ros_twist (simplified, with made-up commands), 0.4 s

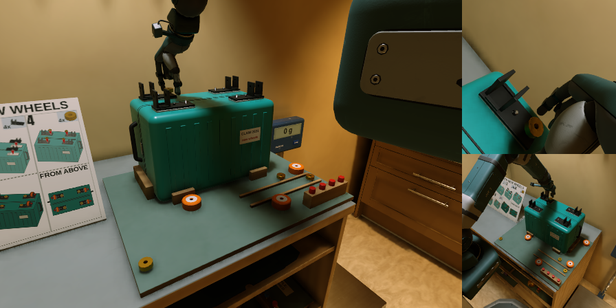R 728 -16 271, -2 -4 -100, 100 1 -2, 43, tips 15 7 124, 15 86 126, 6 44 74. Base. Camera 57 334 399, 69 -60 -41, -65 -76 1

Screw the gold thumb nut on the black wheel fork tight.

twist: {linear: {x: -0.053, y: -0.026, z: 0.000}, angular: {x: 0.09, y: 0.05, z: -0.17}}
gripper: {position: 0.043}
thumb: {thumb_x: 0.000, thumb_y: 0.000, thumb_z: 0.000}
index: {index_x: 0.000, index_y: 0.000, index_z: 0.000}
middle: {middle_x: 0.000, middle_y: 0.000, middle_z: 0.000}
cmd_vel: {linear: {x: 0.000, y: 0.000}, angular: {z: 0.000}}
